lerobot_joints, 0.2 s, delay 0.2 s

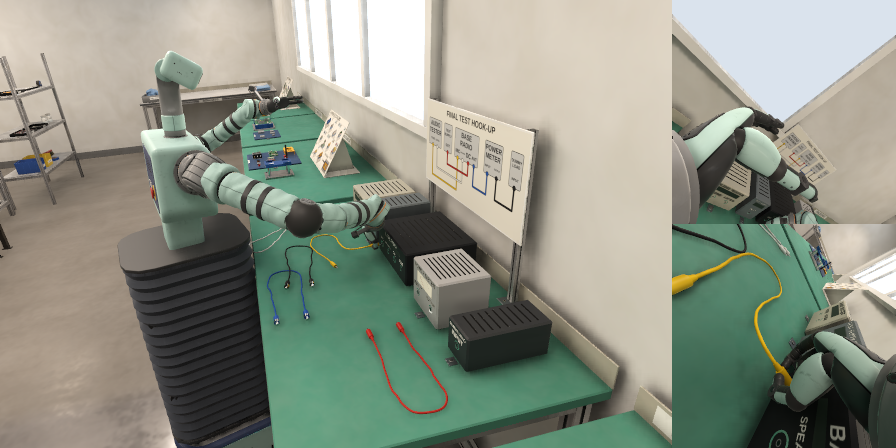R joints 47 67 -55 85 121 -53 -57, 517 -295 886, 22 -5 -97, 21 98 0, 2, tips 15 28 91, 15 47 91, 6 38 53. L joints 31 66 -1 117 121 -32 80, 467 194 1312, -2 -98 18, -100 2 3, 81, tips 13 10 103, 18 -89 104, 3 -89 105. Torso joints 295. Base. Camera -135 -1375 1553, 40 82 -42, 88 -46 -7
{"right_j1.pos": 46.8, "right_j2.pos": 66.5, "right_j3.pos": -55.4, "right_j4.pos": 85.1, "right_j5.pos": 121.1, "right_j6.pos": -53.4, "right_j7.pos": -56.7, "right_grip.pos": 3, "right_thumb_x.pos": 15.3, "right_thumb_y.pos": 27.7, "right_thumb_z.pos": 90.9, "right_index_x.pos": 15.5, "right_index_y.pos": 47.4, "right_index_z.pos": 91.2, "right_middle_x.pos": 5.7, "right_middle_y.pos": 37.8, "right_middle_z.pos": 52.9, "left_j1.pos": 31.2, "left_j2.pos": 66.2, "left_j3.pos": -0.8, "left_j4.pos": 117.1, "left_j5.pos": 121.0, "left_j6.pos": -32.3, "left_j7.pos": 80.2, "left_grip.pos": 100, "left_thumb_x.pos": 12.7, "left_thumb_y.pos": 10.3, "left_thumb_z.pos": 103.3, "left_index_x.pos": 17.8, "left_index_y.pos": -89.0, "left_index_z.pos": 104.3, "left_middle_x.pos": 3.4, "left_middle_y.pos": -89.5, "left_middle_z.pos": 105.3, "t1.pos": 295.3, "forward.pos": 0.0, "left.pos": 0.0, "turn_left.pos": 0.0}

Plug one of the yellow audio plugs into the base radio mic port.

{"right_j1.pos": 47.2, "right_j2.pos": 65.9, "right_j3.pos": -55.2, "right_j4.pos": 83.9, "right_j5.pos": 121.5, "right_j6.pos": -54.0, "right_j7.pos": -57.2, "right_grip.pos": 0, "right_thumb_x.pos": 16.0, "right_thumb_y.pos": 32.2, "right_thumb_z.pos": 89.2, "right_index_x.pos": 16.5, "right_index_y.pos": 42.3, "right_index_z.pos": 89.0, "right_middle_x.pos": 5.7, "right_middle_y.pos": 37.8, "right_middle_z.pos": 52.8, "left_j1.pos": 31.3, "left_j2.pos": 66.1, "left_j3.pos": -0.8, "left_j4.pos": 117.0, "left_j5.pos": 121.0, "left_j6.pos": -32.3, "left_j7.pos": 80.2, "left_grip.pos": 100, "left_thumb_x.pos": 12.7, "left_thumb_y.pos": 10.2, "left_thumb_z.pos": 103.3, "left_index_x.pos": 17.8, "left_index_y.pos": -89.0, "left_index_z.pos": 104.3, "left_middle_x.pos": 3.4, "left_middle_y.pos": -89.4, "left_middle_z.pos": 105.3, "t1.pos": 295.3, "forward.pos": 0.1, "left.pos": -0.1, "turn_left.pos": 0.0}
